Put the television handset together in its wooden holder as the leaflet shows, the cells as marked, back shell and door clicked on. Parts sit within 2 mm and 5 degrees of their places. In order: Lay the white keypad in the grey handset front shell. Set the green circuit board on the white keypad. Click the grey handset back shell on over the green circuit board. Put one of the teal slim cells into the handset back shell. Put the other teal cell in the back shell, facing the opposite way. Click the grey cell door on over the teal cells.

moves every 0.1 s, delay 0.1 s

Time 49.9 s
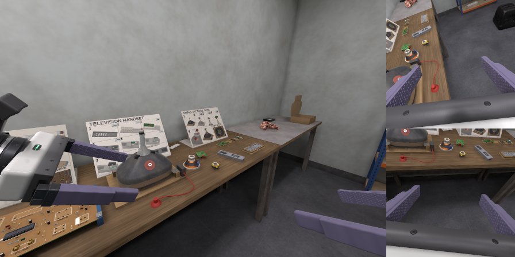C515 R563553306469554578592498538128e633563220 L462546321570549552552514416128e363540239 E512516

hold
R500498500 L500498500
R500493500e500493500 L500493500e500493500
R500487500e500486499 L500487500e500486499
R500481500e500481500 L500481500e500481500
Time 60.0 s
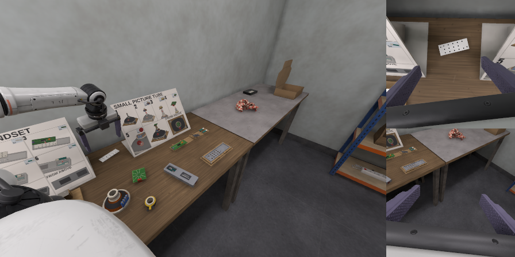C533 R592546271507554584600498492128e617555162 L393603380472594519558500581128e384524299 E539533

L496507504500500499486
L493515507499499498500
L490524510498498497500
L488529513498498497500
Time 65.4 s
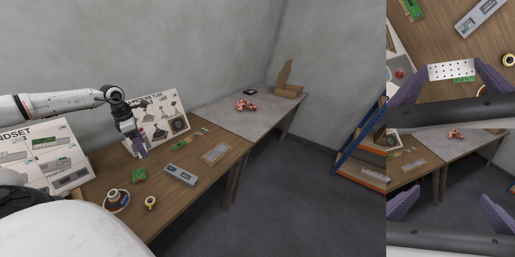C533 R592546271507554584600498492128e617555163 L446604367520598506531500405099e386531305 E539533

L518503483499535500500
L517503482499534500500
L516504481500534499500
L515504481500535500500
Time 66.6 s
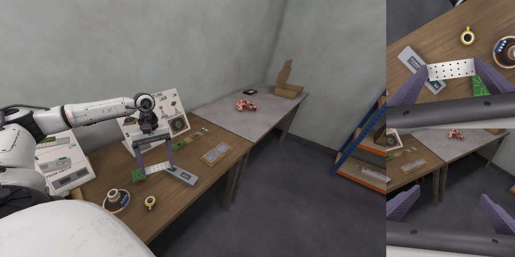C533 R592546271507554584600498492128e617555163 L465609343506598479404500472099e398545318 E539533

L509503486500527500500e511505509
L507502489500522500500e509503507
L504501494500513500500
hold
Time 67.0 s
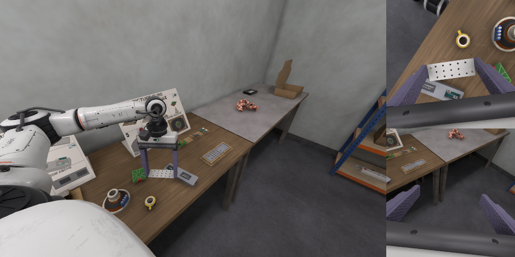C533 R592546271507554584600498492128e617555163 L469610338498598479400500510099e402547321 E539533

hold
hold
hold
B505500494
B513500485
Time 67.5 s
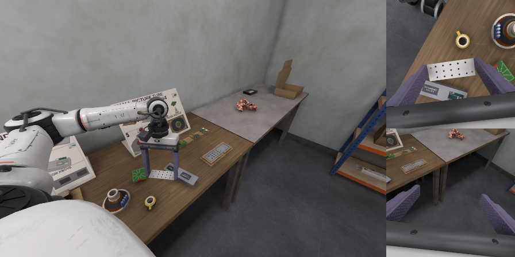C533 R592545271507554584600498492128e617555163 L469610338497598479401500511099e402547321 E539533

B524499473
R502501501 L502501501 B534499463
R502501500 B542498453
B549498445
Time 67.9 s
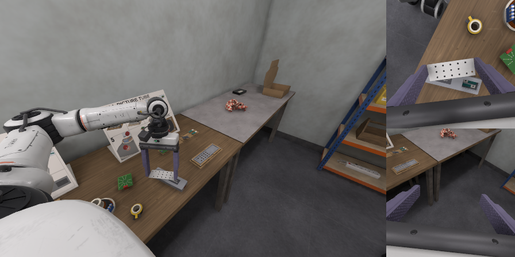C533 R592545270507554584600498492128e617555162 L469610338498598479401500511099e406547325 E539533

L501500500 B556497438
B561496432
B564496428
L501499500501501500500 B567495425
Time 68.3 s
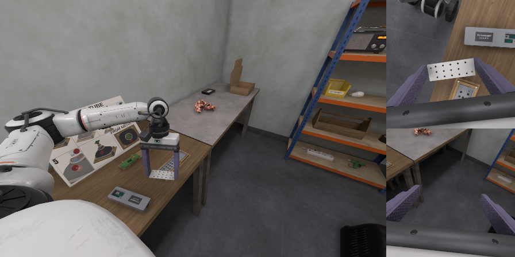C533 R592545270507554584600498492128e617555161 L469611338498598479401500511099e408547327 E539533

R500500499 B568495424
L501500500 B567495424
B565496427
B562496431
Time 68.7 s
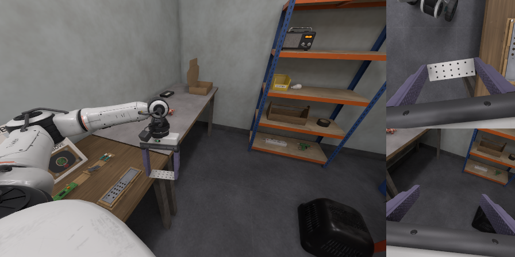C533 R592546270507554584600498492128e616555162 L469610338497598479401500512099e402547321 E539533

B557496436
B550497443
B543498451
B535499460
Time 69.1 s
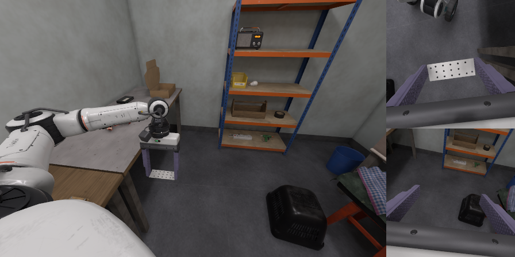C533 R592546270507554584600498492128e617555161 L469610338497598479401499512099e405547325 E539533

L499500499 B526499471
R499500500 B517500481
L498499499
R499499500 L498499500500499499500 B502500501
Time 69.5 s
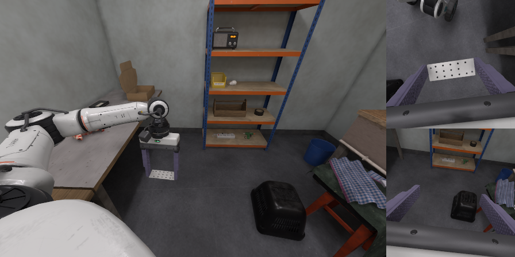C533 R592546270507554584600498493128e616555162 L469611338497598479401500512099e402547321 E539533

B503500509
R500500500 L500500500 B507500515
B510500521
B513500527
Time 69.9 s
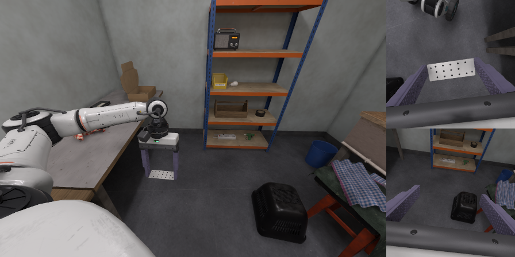C533 R592545270507554584600498492128e617555163 L469610338498598480401500511099e402547321 E539533

R499500501 L499500499 B516501533
L499500500500500501500 B519501538
B521501544
B523501550
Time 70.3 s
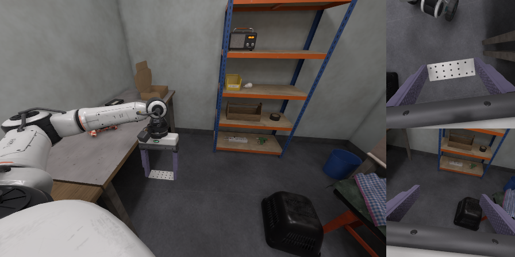C533 R592546271507554584600498492128e617555163 L469610338498598480401500511099e402547321 E539533

B526501555
B528501559
B530502563
B531502568
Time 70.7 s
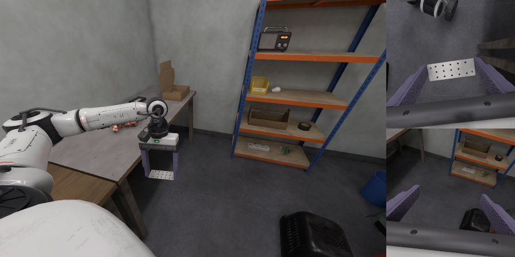C533 R592546271507554584600498492128e619555168 L469610338497598480401500511099e400547320 E539533

L499500500 B533502572
B535502574
R500500501 B536503577
L500501500 B537503580
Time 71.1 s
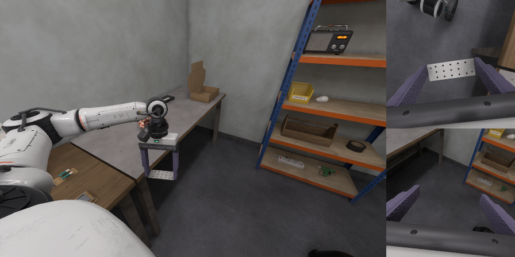C533 R592546271507554584600498492128e619555169 L469610338497598480401500511099e399547320 E539533

B538503582
B538503583
B539503583
L499500500 B539503584
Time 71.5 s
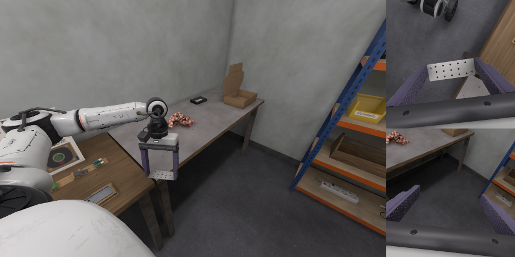C533 R592546271507554584600498492128e620555169 L469610338497598480401500511099e399547320 E539533

B539503584
B539503584
B539503583
B538503582
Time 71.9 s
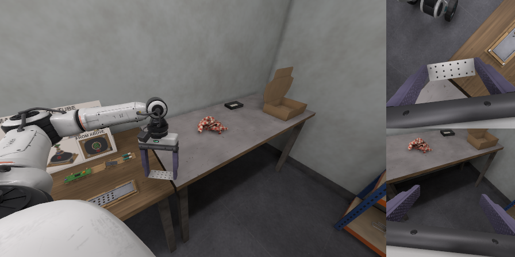C533 R592546271507554584600498492128e620555169 L468610338497598480401500511099e399546320 E539533

B537503580
B536503577
B534502574
B533502571
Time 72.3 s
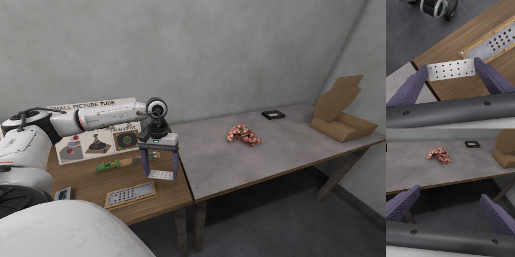C533 R592546271507554584600498492128e617555163 L468610338497598480401500511099e401546321 E539533

B531502568
B529502564
L500500500 B527501559
R500499499 B526501554
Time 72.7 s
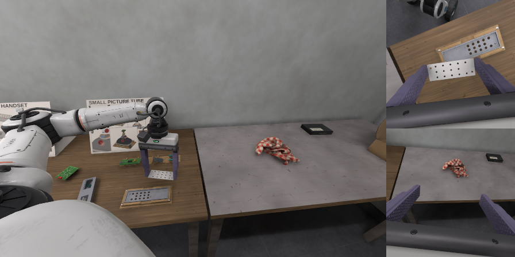C533 R592546271507554584600498492128e619555167 L468611338497598479401500511099e400546320 E539533

L501500500 B523501550
B521501544
B518501539
R500500499 B515500533
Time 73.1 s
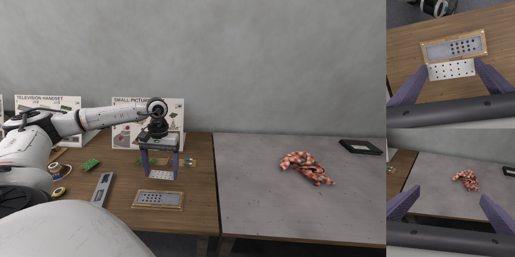C533 R592545271507554584600498492128e617555163 L469611338497598479401500511099e402547321 E539533

B512500527
B510500520
B507500514
R500500499 L501500500 B504500508
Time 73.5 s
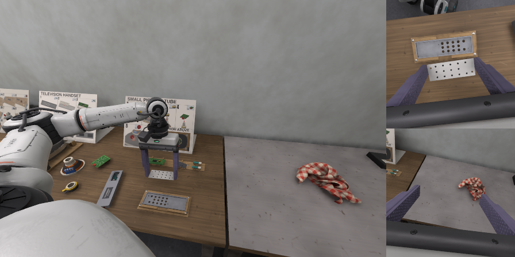C533 R592546271507554584600498492128e617555164 L469611338497598479401500511099e402547321 E539533

hold
hold
hold
hold
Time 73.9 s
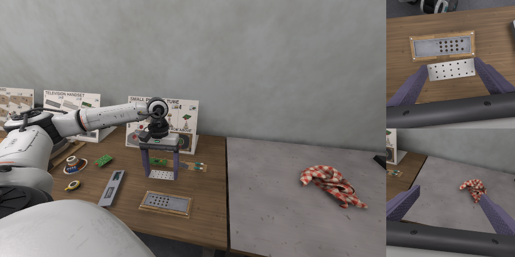C533 R592546271507554584600498492128e617555163 L469611338497598479401500511099e402547321 E539533

hold
E488506
E468516
E452524
E453523
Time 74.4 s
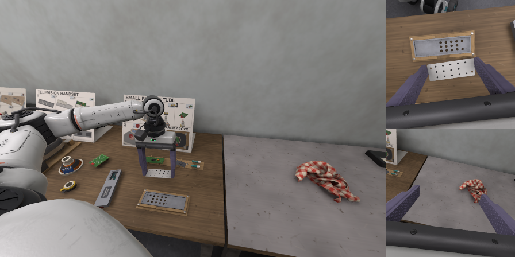C535 R589545278501554584600498500128e621554172 L461610335499598479400500504099e395546314 E535535

hold
hold
hold
hold
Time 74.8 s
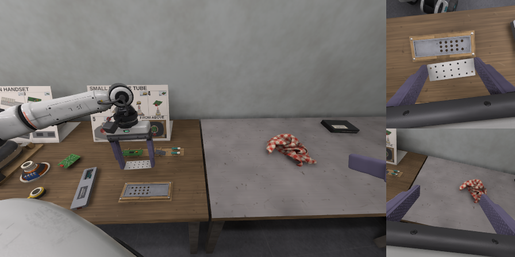C539 R581543289490554584599498513128e627553189 L447608330502598479400500490099e385545300 E527539

hold
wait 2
L500506493500501500500
L499512486500502500500
L499518480500503500500
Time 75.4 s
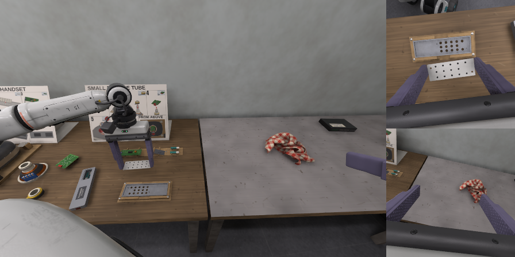C539 R581543290490554583599498513128e628553189 L447609329502598479400500490099e384544299 E527539

L499522477500503500500
L499525477500503500500
L499526482
L499523489500501499500
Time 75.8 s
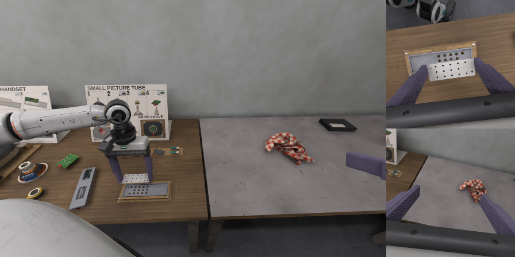C539 R581543290490554583599498513128e628553189 L446619319500598480400499495099e381544296 E527539

L500518495
L500510498
hold
hold
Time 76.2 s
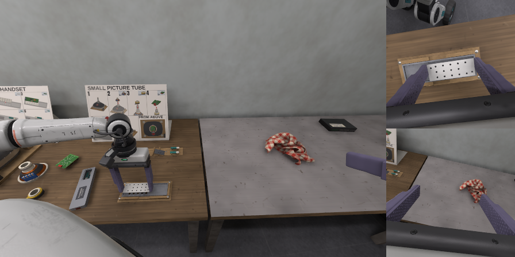C539 R581543290490554583599498513128e628553189 L446627316501598479400500496099e381544295 E527539

hold
L500503501
L500507500
L500508500
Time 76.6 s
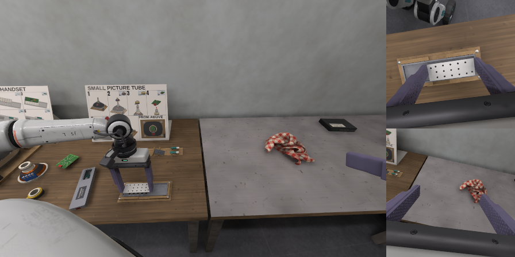C539 R581543290490554583599498513128e628553189 L446627316501598479400500496099e381544295 E527539

L500506500
hold
L500501500500500500510
L500500500500500500508
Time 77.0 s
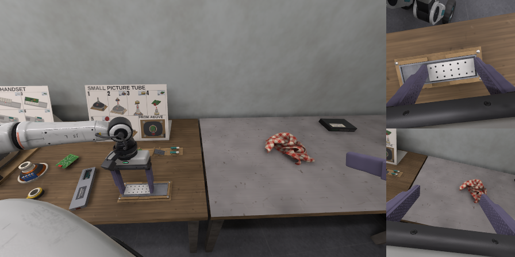C539 R581543290490554583599498513128e628553189 L446630316501598480400500496099e381545295 E527539

hold
hold
hold
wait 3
L500486500
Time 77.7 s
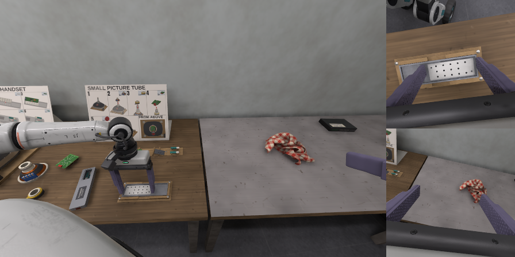C539 R581543290490554583599498513128e628553189 L446630316501598480400500496107e381545295 E527539

L500472500
L500466500
L500469500
L500481500
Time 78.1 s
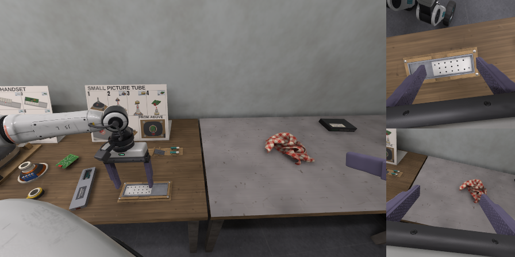C539 R581543290490554583599498513128e628553189 L446616316501598480400500496107e380542294 E527539

L500493500
hold
hold
hold
L500501501500499500500
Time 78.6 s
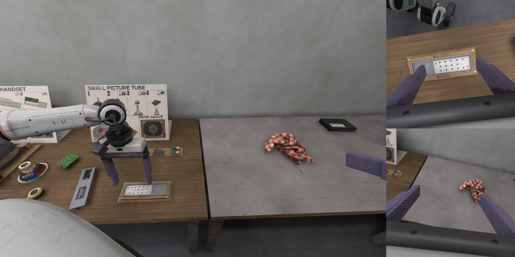C539 R581543290490554583599498513128e628553189 L446615316501598480400500496107e380541294 E527539

L501500506499497500500
L501499512499494499500
L502499518499490498500
L501498523498487497500
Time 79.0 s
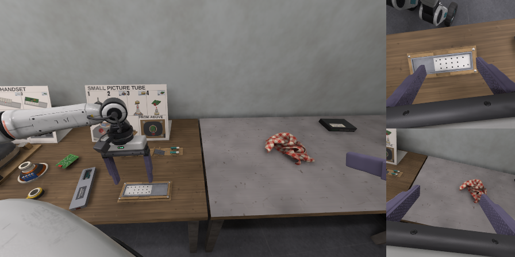C539 R581543290490554583599498513128e628553189 L446614320503598479401501489107e381542295 E527539

L501497528497484496500e503510502
L501497532496481495500e503513502
L499497533495478493500e503510502
L497496536495476492500e502511500
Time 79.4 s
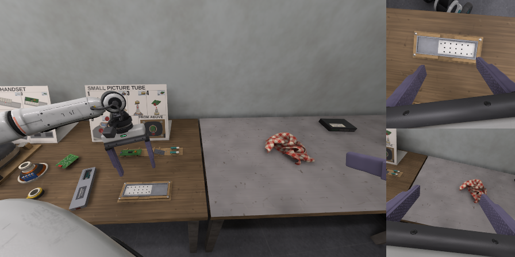C539 R581543290490554583599498513128e628553189 L447614331514596476406505467107e382546296 E527539

L494496537494475491500e503512501
L490498536493473490500e502513499
L486498535493472490500e501514497
L482500532492472489500e501515496
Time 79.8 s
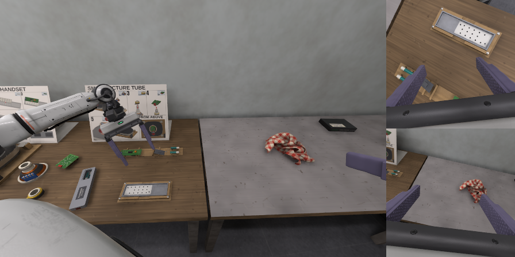C539 R581543290490554583599498513128e628553189 L444612346536590476426512434107e383551296 E527539

L477501529491472488500e501515496
L473503525491473488500e500513494
L471505521492474489500e499513494
L471506517492476490500e499511493
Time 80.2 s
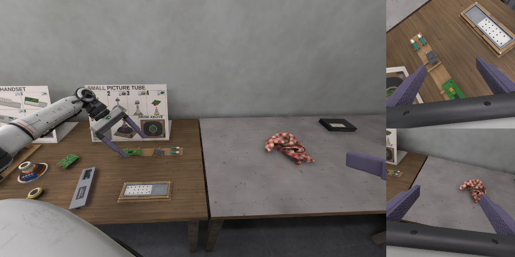C539 R581543290490554583599498513128e628553189 L432612360563577487468511406107e384559294 E527539

L472506513493479491500e498508493
L474505509494483493500e499507494
L479505506495486494500e499507495
L484504504497490496500e499505495
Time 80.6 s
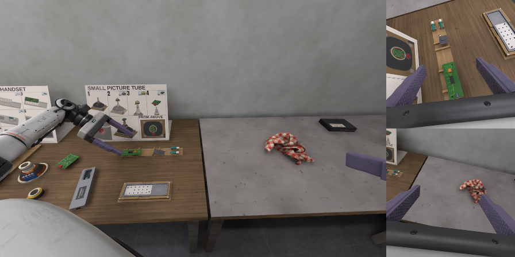C539 R581543290490554583599498513128e628553189 L421615365575567500498503400107e383563291 E527539

L490503502498494498500
L496502500
hold
hold
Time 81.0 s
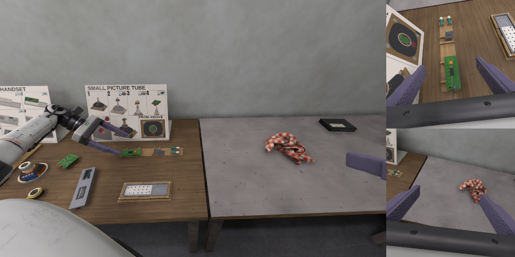C539 R581543290490554583599498513128e628553189 L417616366577564504506500400107e383564290 E527539

hold
L507503500500500499460
L514508501500500497460
L516515501500500497460
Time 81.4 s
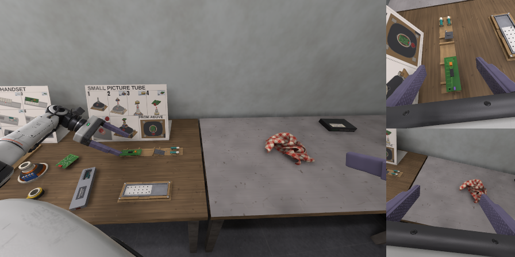C539 R581543290490554583599498513128e628553189 L420618366578563504506500400107e384565290 E527539

L513519501501500498500
L508519500501499499466
L504516500500499499500
L501510500
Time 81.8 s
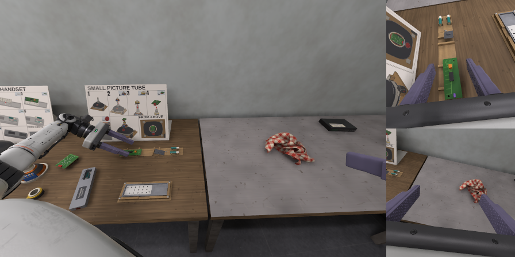C539 R581543290490554583599498513128e628553189 L424625366579561505506500400065e386569290 E527539

hold
hold
hold
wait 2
L499503501
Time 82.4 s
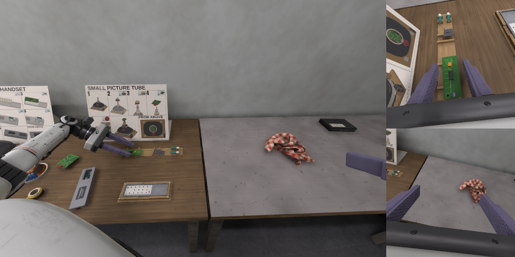C539 R581543290490554583599498513128e628553189 L424626366579561505506500400052e387570291 E527539

L498507502
L499508502500501500500
L499506501
L500504500
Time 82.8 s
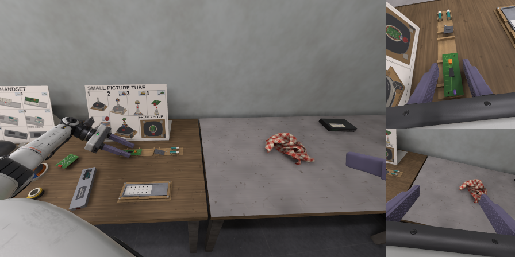C539 R581543290490554583599498513128e628553189 L423629367579561505506500400052e389571293 E527539

hold
hold
L500500500500500500480
hold
hold
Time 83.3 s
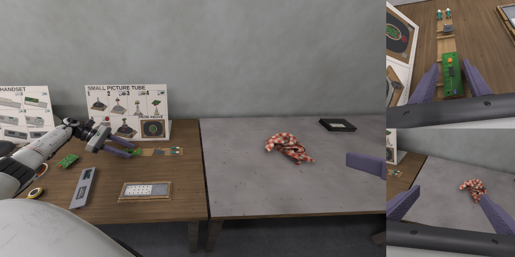C539 R581543290490554583599498513128e628553189 L423630367579561505506500400052e389572293 E527539

hold
hold
hold
L501488499500500500494
L502477495
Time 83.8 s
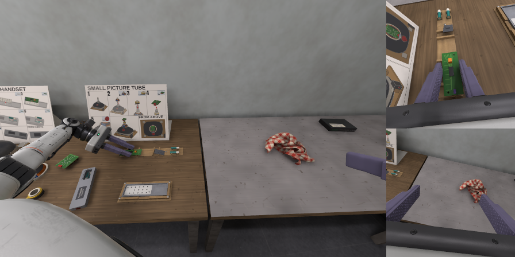C539 R581543290490554583599498513128e628553189 L423630367579561505506500400036e389572293 E527539

L507474485e481495477
L512475476e480499468
L517482467e483505462
L521491458e487511457
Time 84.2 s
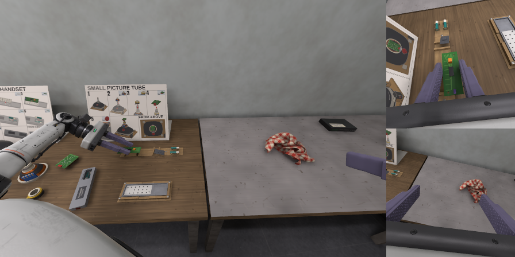C539 R581543290490554583599498513128e628553189 L427618359579561505506501400036e380570279 E527539

L523498452e491515454
L524499451
L524499452499502499500
L524501452
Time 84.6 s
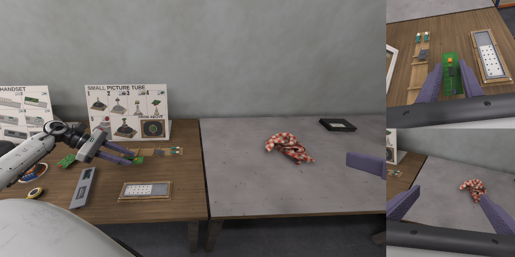C539 R581543290490554583599498513128e628553190 L436617342579561505506501400036e377574263 E527539

L523506455e507515460
L522511459e510515463
L516516471e509510474
L508520484
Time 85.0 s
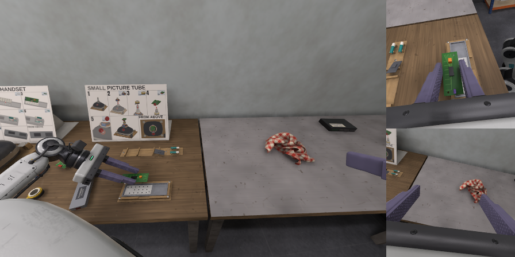C539 R581543290490554583599498513128e628553189 L447620321579561504505500400036e381581243 E527539

L503516494500501500500
hold
L500501500
hold
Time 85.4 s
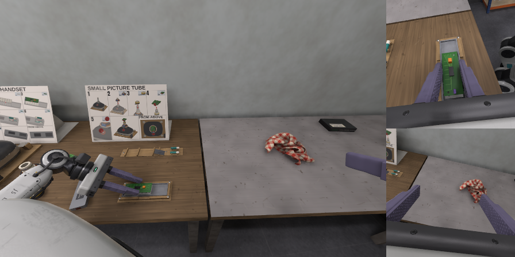C539 R581543290490554583599498513128e628553189 L449625318579561504504500400036e382582242 E527539

hold
L499502500
L499505500
L499507501
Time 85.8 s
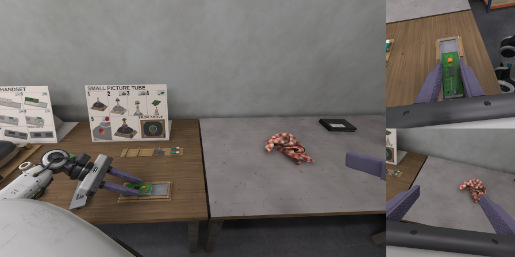C539 R581543290490554583599498513128e628553189 L448626318579561503504500400036e382582242 E527539

L500506501
L500503500
L500501500500500500510
L500500500500500500508
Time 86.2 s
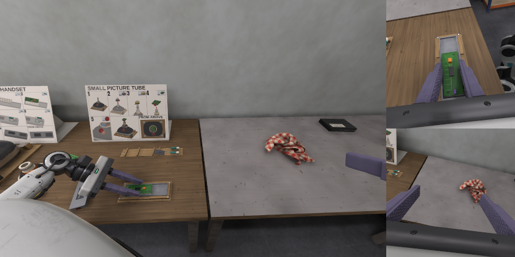C539 R581543290490554583599498513128e628553189 L448628318579561504504500400036e382583242 E527539

L500500500
hold
hold
hold
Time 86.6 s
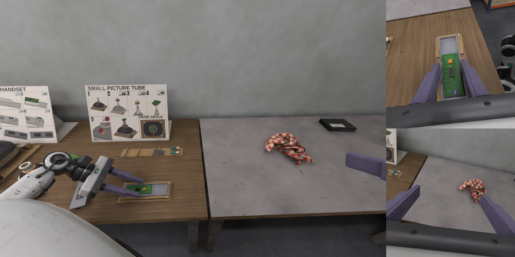C539 R581543290490554583599498513128e628553189 L448628318579561504504500400044e382583242 E527539

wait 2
L497488500500497500523
L493476501500493500500
L483475502500483500500
L473481503500474500500
